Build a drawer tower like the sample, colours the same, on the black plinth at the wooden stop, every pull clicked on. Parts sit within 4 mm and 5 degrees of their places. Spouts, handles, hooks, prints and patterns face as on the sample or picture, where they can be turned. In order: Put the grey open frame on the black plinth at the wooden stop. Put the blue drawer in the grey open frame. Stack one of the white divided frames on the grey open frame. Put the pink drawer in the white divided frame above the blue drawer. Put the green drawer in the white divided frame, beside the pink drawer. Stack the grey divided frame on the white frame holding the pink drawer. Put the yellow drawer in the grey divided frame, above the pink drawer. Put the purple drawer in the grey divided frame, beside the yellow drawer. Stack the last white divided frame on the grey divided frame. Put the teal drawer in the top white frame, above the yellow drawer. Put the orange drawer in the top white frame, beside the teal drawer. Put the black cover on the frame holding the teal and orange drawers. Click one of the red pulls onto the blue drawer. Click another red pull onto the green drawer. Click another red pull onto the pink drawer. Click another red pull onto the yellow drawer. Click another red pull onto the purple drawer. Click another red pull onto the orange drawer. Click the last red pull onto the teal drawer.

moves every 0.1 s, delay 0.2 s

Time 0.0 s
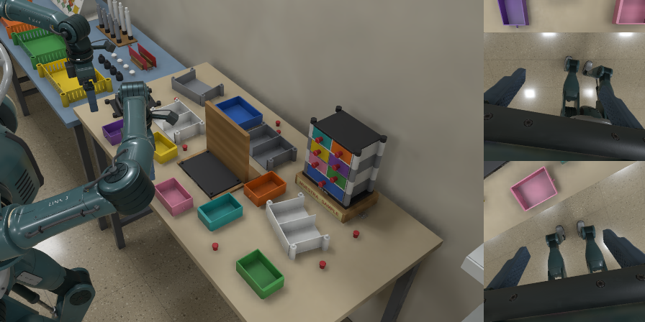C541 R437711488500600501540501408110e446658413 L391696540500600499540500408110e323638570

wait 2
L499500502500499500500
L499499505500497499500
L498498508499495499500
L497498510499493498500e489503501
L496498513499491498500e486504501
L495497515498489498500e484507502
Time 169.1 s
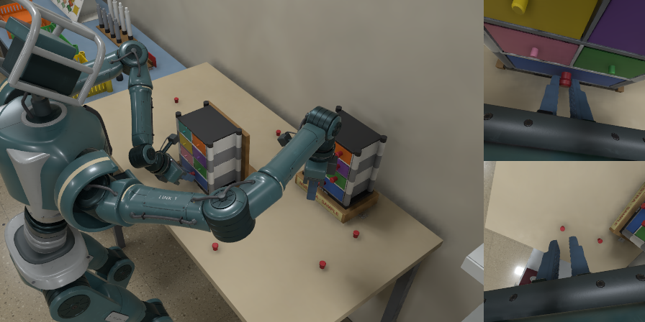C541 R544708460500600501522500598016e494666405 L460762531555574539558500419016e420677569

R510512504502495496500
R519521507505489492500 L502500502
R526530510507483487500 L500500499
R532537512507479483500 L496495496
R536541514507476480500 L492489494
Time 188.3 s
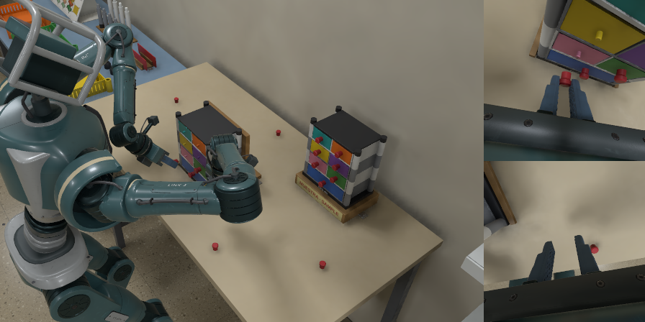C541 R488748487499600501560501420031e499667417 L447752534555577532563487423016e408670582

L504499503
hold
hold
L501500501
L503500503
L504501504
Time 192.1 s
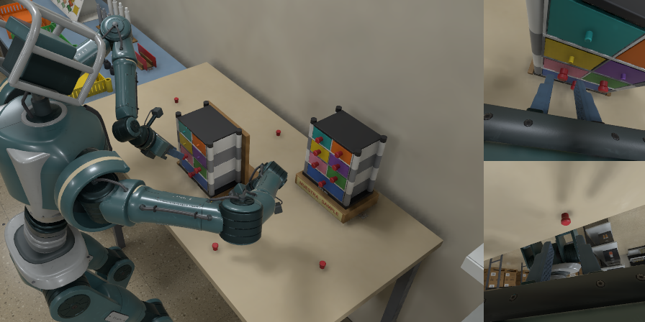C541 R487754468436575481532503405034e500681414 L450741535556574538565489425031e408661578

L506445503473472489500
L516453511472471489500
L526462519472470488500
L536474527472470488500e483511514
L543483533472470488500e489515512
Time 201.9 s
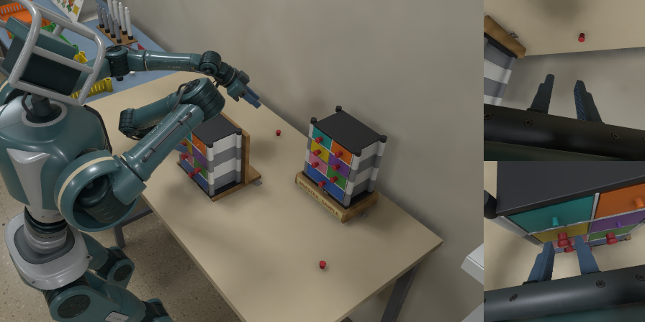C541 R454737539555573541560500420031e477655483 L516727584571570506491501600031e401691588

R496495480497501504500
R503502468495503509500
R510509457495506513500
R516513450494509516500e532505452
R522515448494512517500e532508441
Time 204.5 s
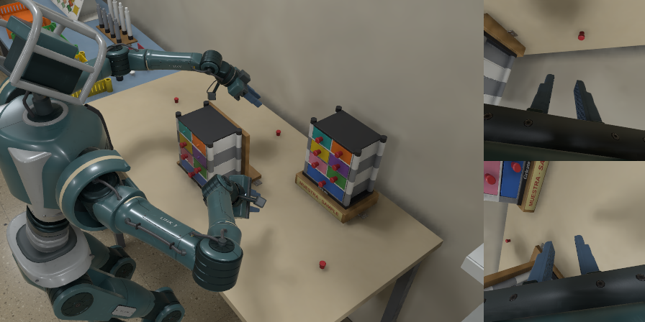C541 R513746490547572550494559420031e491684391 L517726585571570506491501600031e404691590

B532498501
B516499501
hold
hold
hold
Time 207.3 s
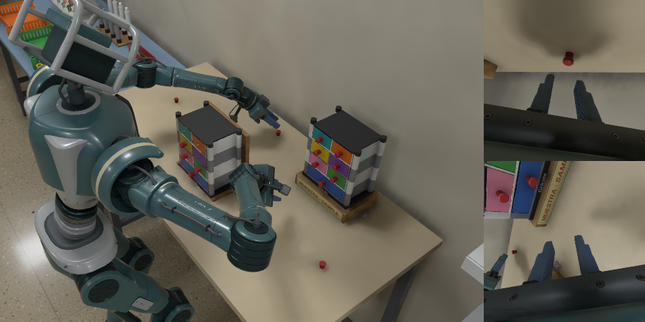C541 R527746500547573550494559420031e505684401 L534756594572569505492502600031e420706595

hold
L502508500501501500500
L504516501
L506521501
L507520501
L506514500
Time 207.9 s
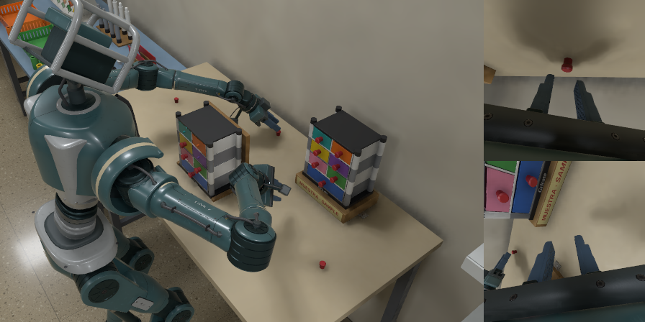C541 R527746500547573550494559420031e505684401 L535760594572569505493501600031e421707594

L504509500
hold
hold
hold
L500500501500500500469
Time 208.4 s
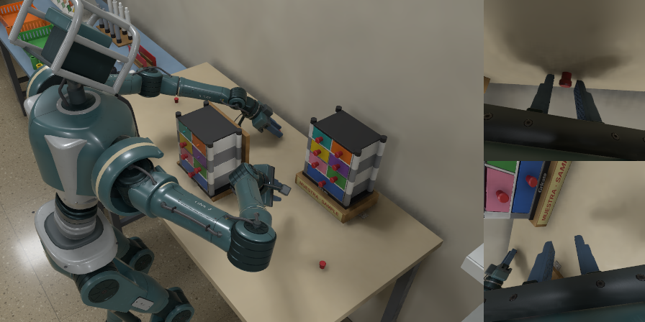C541 R528746500547573550494559420031e505684401 L538766595572569505493501600031e425711589

hold
hold
hold
hold
hold
hold
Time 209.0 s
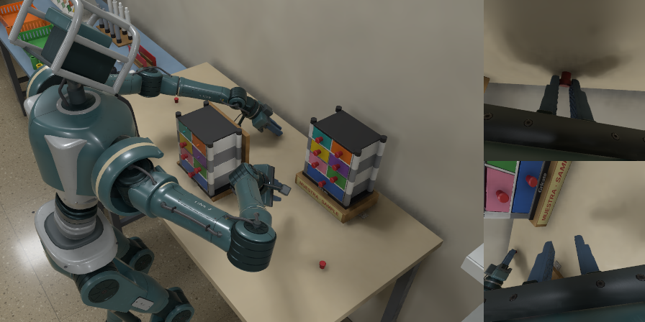C541 R527746500547573550494559420031e505684401 L538766595572569505493501600016e425711589

hold
L500499500
L500495500
L500489500
L500481500
L500476500
L500480500
L500486500
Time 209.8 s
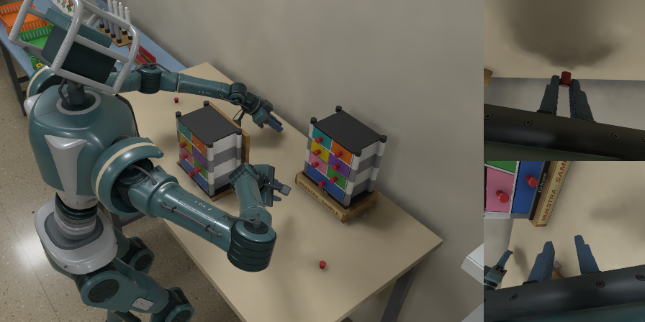C541 R528746500547573550494559420031e505684401 L538760595572569505493501600016e424708591

L500493500
hold
hold
hold
L500494500
L500486500
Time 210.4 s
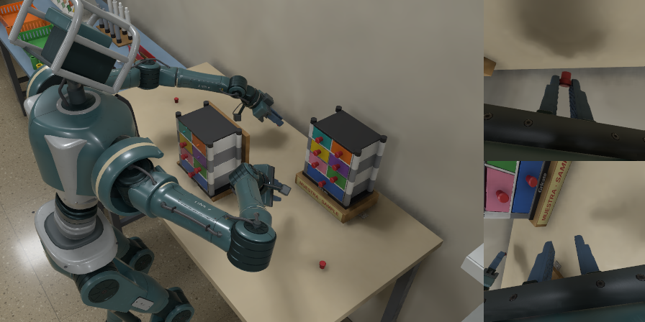C541 R527746500547573550494559420031e505684401 L538755595572569505493501600016e423705593

L500473500
L500462500
L500452500
L500448500
L500451500e501473503
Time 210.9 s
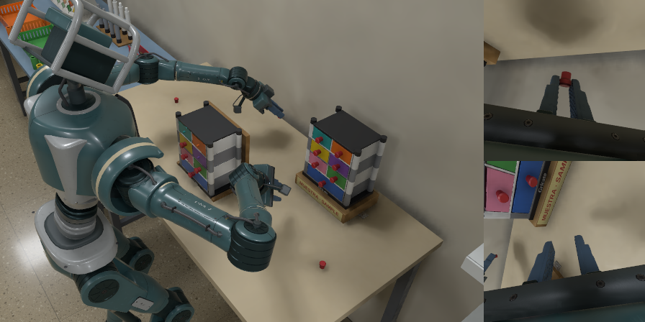C541 R528746500547573550494559420031e505684401 L538744595572569505493501600016e423700595

L500457500
L500469500
L500482499
L500492500
hold
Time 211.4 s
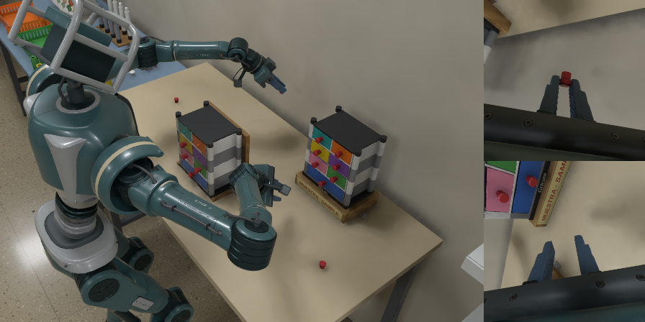C541 R527746500547573550494559420031e505683401 L537719595572569505493500600016e423688597

hold
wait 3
L500501500
hold
hold
hold
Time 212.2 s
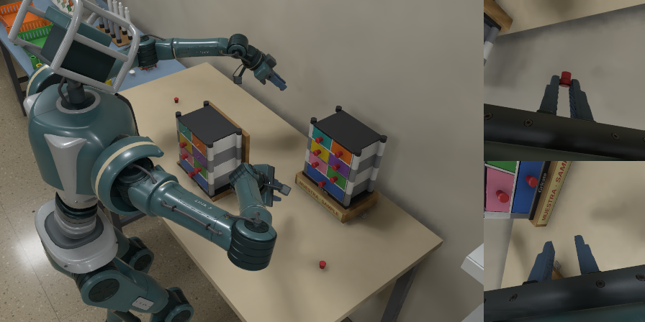C541 R527746500547573550494559420031e505683401 L537717595572569505493500600016e423687597

B495500500
B483500500
B468500500
B455501500
B450501500
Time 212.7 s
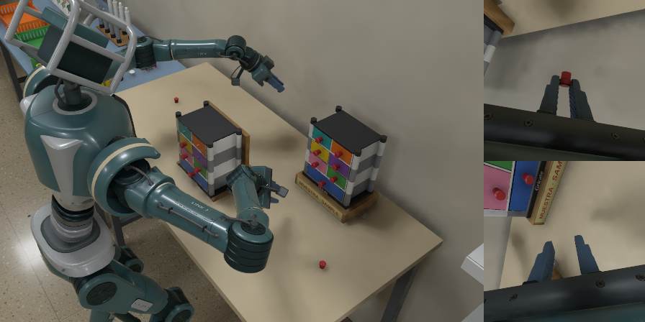C541 R524747498546573550494559420031e503683399 L534718593572569505493501600016e421687595

B454501500
B466500500
B482500500
hold
hold
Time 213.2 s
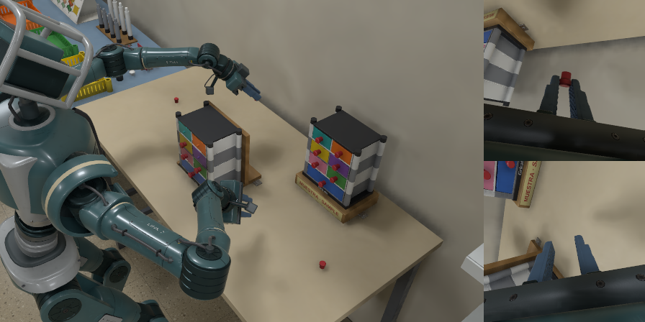C541 R505746483547572551494560420031e484683385 L515717578572569505493500600016e401687581

hold
hold
hold
hold
L499500499
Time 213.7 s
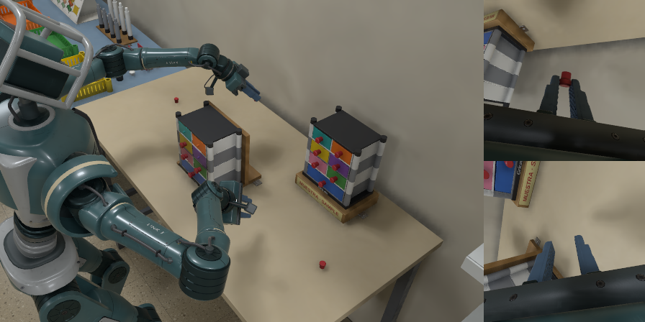C541 R505746484547573550494559420031e483683385 L515717578572569505493500600016e401687580

L496497496502502500500
L491494491506504501500
L482489482512509502500
L473484474518514504500
L467481467523519506500
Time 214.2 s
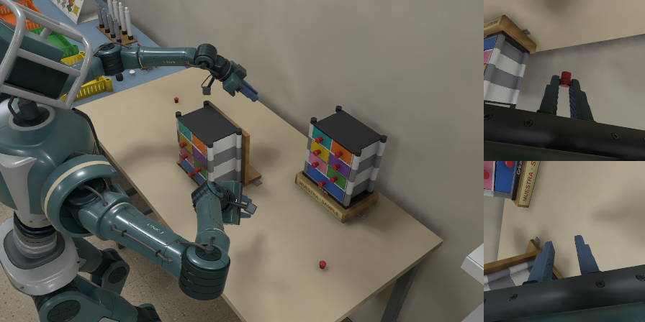C541 R505746484547573550494559420031e483683384 L512716575572569506498494600016e399686581

L463482462527523507500
L460484461529525508500
L459486461529525509500
L458488460528525509500
L458492459528525510500e496471495
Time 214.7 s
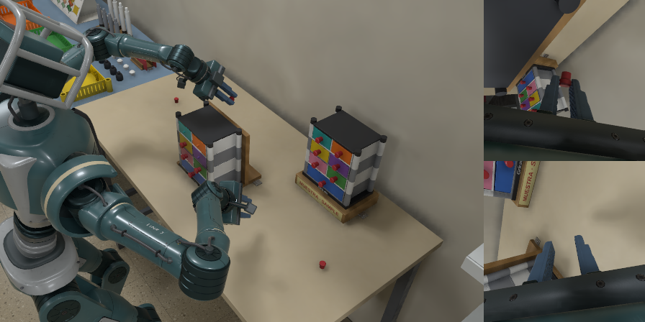C541 R505746484547573550494559420031e483683384 L492707556568573513537451579016e391675586

L458496459528526511500e500470491
L458500459529527511500
L461507460530527511500
L464515462530527512500
L471525466530527513500
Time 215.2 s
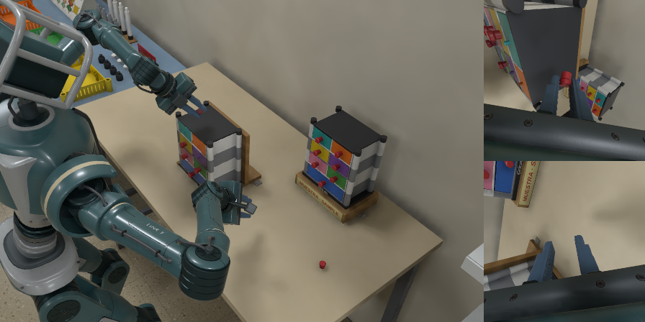C541 R505746484547573550494559420031e483683384 L469705534563575521573434518016e389660584

L479534471530527513500
L488545478530527513500e532496466
L497551484529526514500
L505548492526524514500
L510539498522520512500
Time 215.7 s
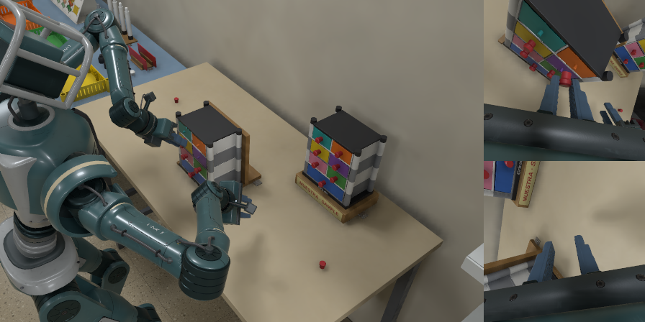C541 R505746484547573550494559420031e483683384 L457723519559574533576464446016e402653569

L510526502516515510500
L508512504510510507500
L505503503505505503500
hold
hold
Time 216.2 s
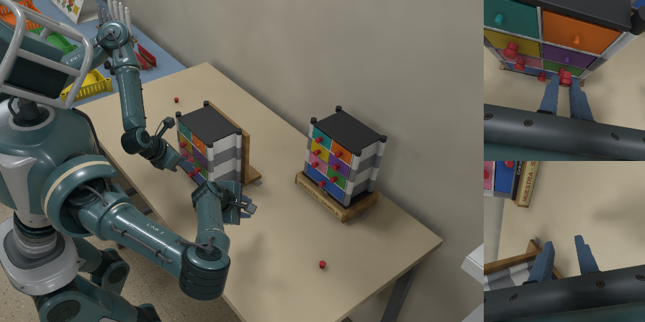C541 R505746484547573550494559420031e483683384 L461738519556573540559499419016e413657558

hold
hold
hold
L500499500
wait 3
L502500503
L503501505500500501500
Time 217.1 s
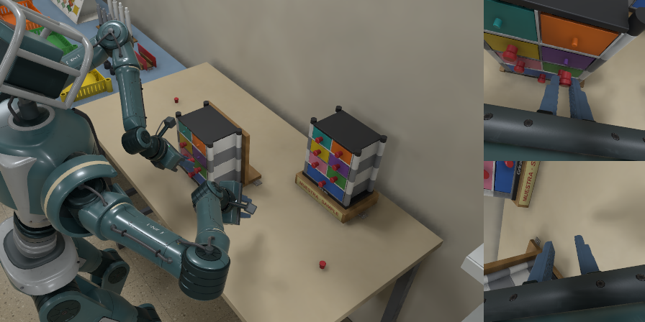C541 R505746484547573550494559420031e483683384 L462738519556573540558499419016e413656557

L504502506
L505501506500499501500
L506500506
L506500505
L505500503
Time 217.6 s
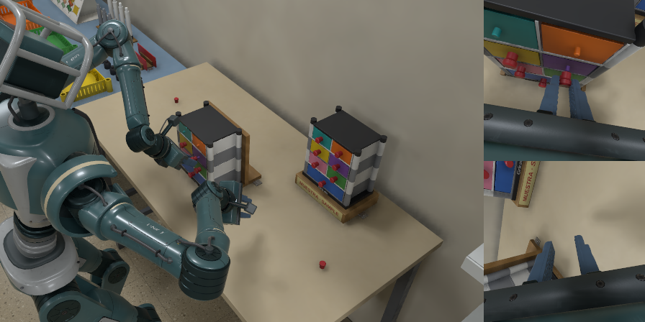C541 R505746484547573550494559420031e483683384 L464738522555573540559500419016e412657559

L504500503
hold
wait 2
L503500502
L505500504
L507500505
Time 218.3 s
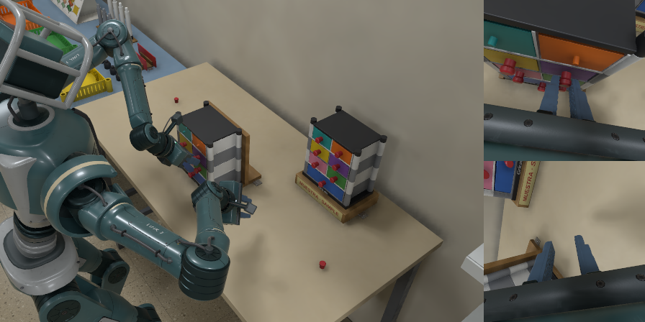C541 R505746484547573550494559420031e483683384 L465738523555574540559500419016e412657560

L507500506
L508500506
hold
L506500505
L505500504
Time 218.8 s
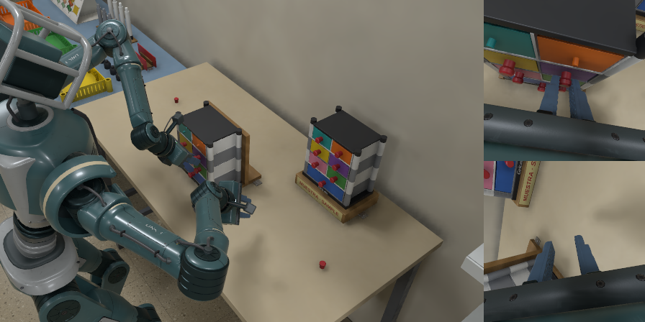C541 R505746483547573550494560420031e483683384 L466739523554574539559500419016e412657560

L504500503
L502499502
hold
hold
hold
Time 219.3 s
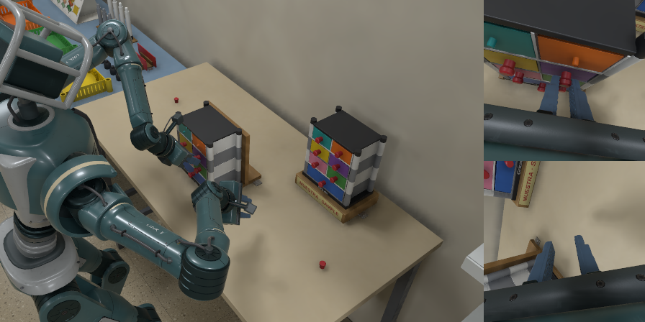C541 R505746484547573550494559420031e483683384 L466739523555574540559500419016e412657560

R505501498502503502504 L502500502500500499515
R510503495505507506500
R518505490510513511500
R525506485514519516500 L500499499
R531507479517524520500 L496495497
R535506476518525522500 L492490495
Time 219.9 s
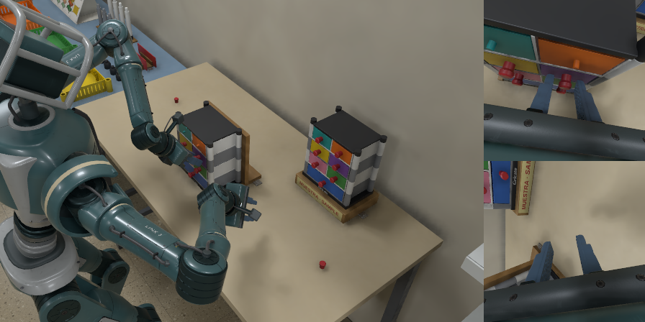C541 R510747481546573551480564426035e481684382 L466739524555573540559500419031e411657560

R538505472519526523500 L488488496
R541504470519526523500 L484489500499499501500
R542504468519526524500 L475492511496496502500
R542503467519525525500 L467497523492492502500
R540502469518524524500 L463502533489489501500
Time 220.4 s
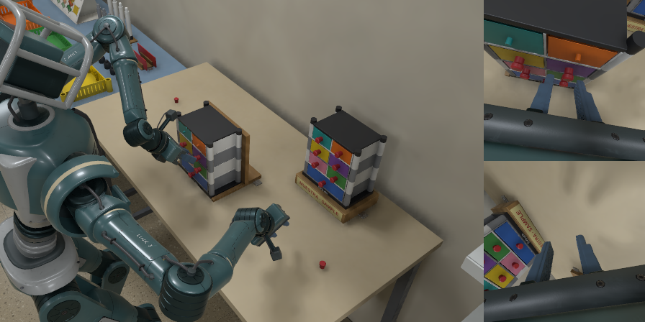C541 R530750468540573555426562472035e475686375 L461734522555574540559500419031e409654561

R538502471518524524500 L462506539488487501500
R531505477517521524500 L465510543488486499500e452508542
R526507482515519522500 L471514547487484496500e445514541
R517509491511515516500 L481515551486483492500e439523538
R508509498506510510500 L492516553487483489500e439528532
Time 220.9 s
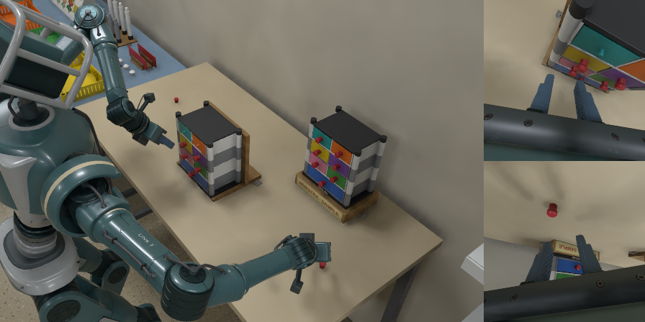C541 R552753451533571563406521526035e476686376 L442735540546582535574486435031e389655581

R503505501503505505500 L505514554488484487500e446528522
L515512554490486486500e456526515
L523510553491488486500e469525509
L527508551492490488500e479527506
R500501500 L528506547494493491500e491520503
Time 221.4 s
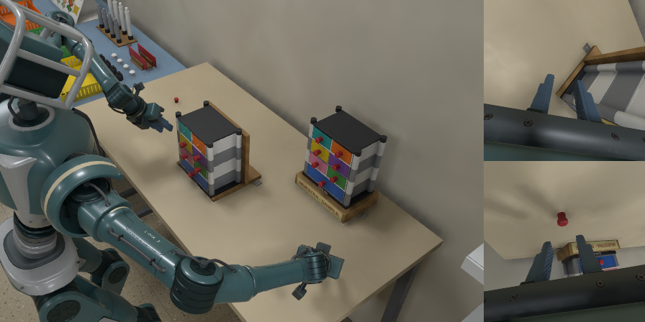C541 R557756449531569566409500542035e480687380 L440743568554579529583456466031e358669596

L527505542495495494500e502509501
L522503530497497496500
L514502518
L507500508
L503499502
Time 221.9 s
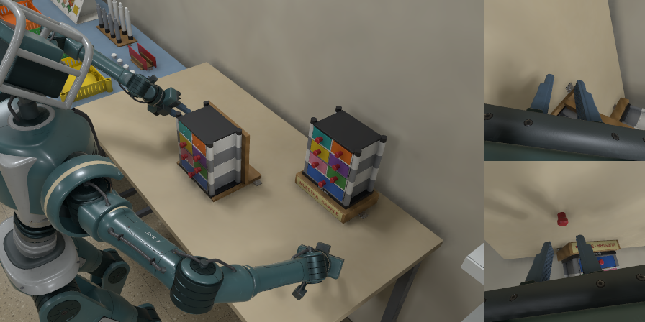C541 R557756449531569565409501542035e480687380 L454746591562574528579441483031e354677598

hold
hold
R500507502
R501515505
R502520507
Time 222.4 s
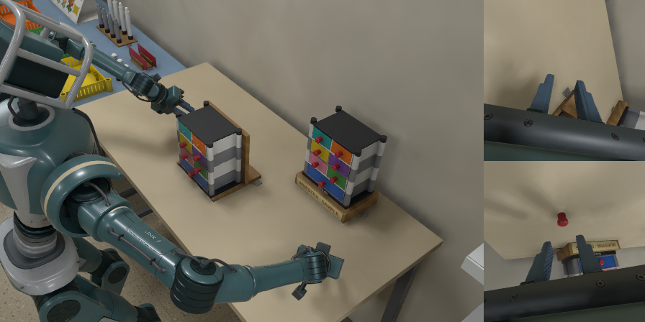C541 R557756449531569565409501542035e480687380 L456746593562573528578440483031e355677598

R502519507
R502515505
R502509504
hold
hold
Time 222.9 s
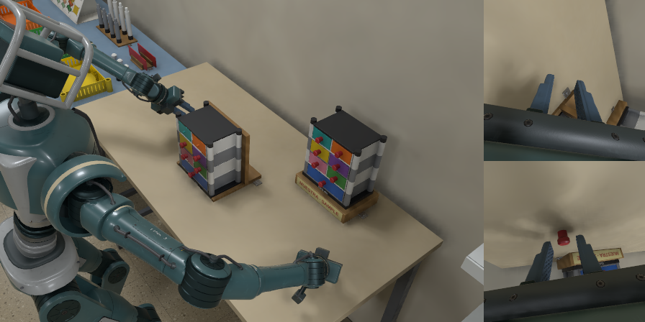C541 R558766452531569565409501542035e483690385 L456746593562573528578440483031e355677598

R500500499500500501465
hold
R500500500500500500500
hold
hold
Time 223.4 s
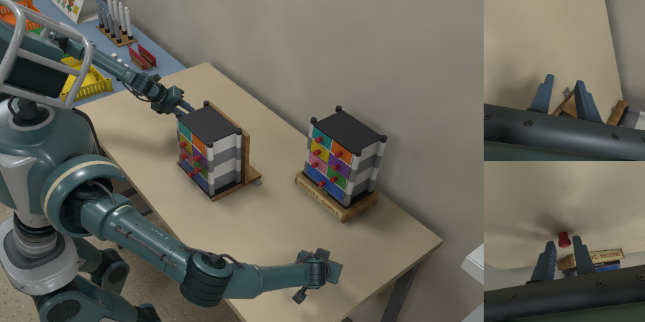C541 R558766452530569565409500542021e484691386 L456746593562573528578440483031e355677598

hold
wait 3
R500496500
R500490500
R500481500
R499476500
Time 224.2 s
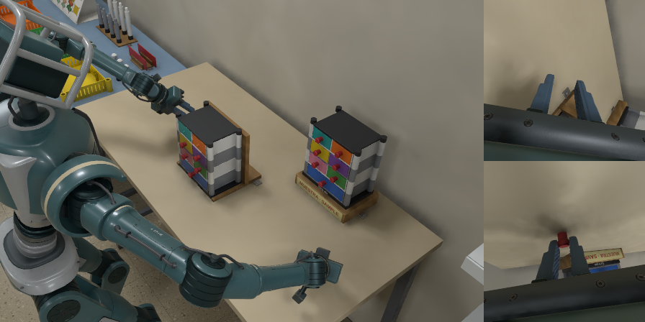C541 R558765452531569565409500542016e483691385 L456747593562573528578440483031e355677598

R499479500
R500486500
R500494500
hold
hold
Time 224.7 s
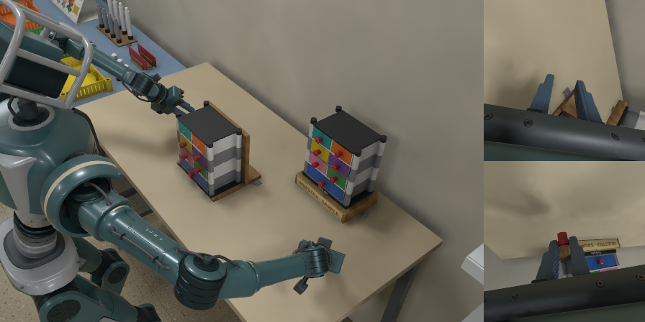C541 R558755452530569565409500542016e481687382 L456746593562573528578440483031e355677598

hold
R495499504499498498500
R488497508497496495500
R478494514493492491500
R468491521489487488500
R461491525484483486500
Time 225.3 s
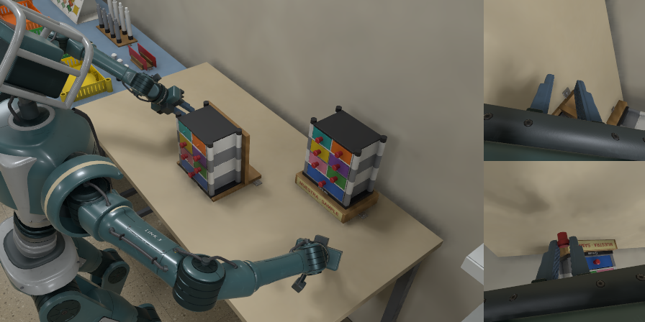C541 R555754454531570565408504539016e480687381 L456747593562573528578440483031e355677598

R458491525481480484500
R456490526479477483500
R455489527478475483500
R454489527477474484500
R453489528478473485500e515489519
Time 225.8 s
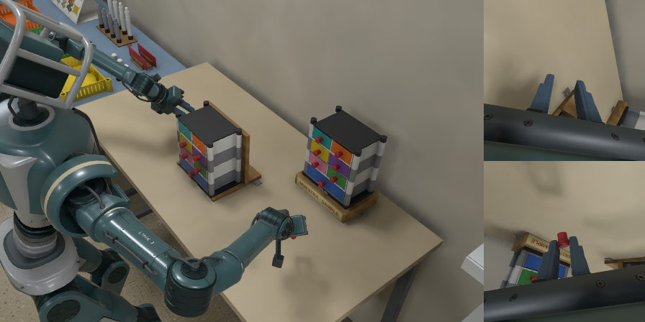C541 R533749467531579553407537500016e477685377 L456746593562573528578440483031e355677598

R453489528480474486500e519485526
R452489528482473486500e520484532
R453489528483474487500
R453489529484474487500
R453488530486473487500
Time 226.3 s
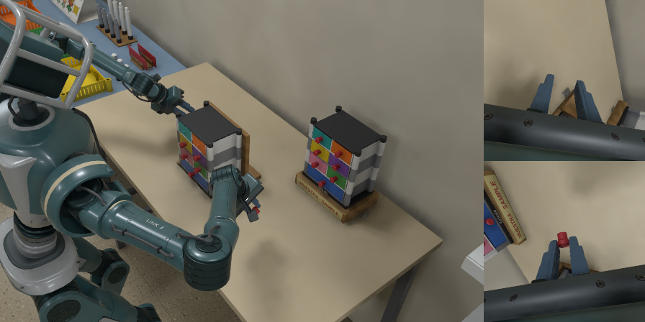C541 R507743482534587537436550441016e486679389 L456747593562573528578440483031e355677598

R453487531487472486500e515476557
R454486532488472485500e510473564
R456485533489472483500e503473568
R458483535489471481500e495473572
R459482536488470479500e486471573
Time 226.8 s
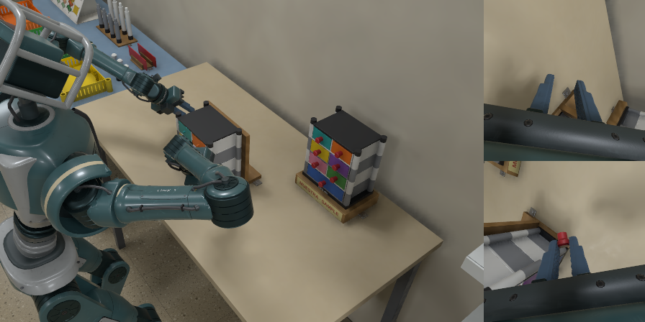C541 R481736498540585533490540409016e494667418 L456746593562573528578440483031e355677598

R468483534488471479500e479474562
R478485532487473479500e477476549
R491490524490480484500
R501495515493488491500
R504498507497495496500
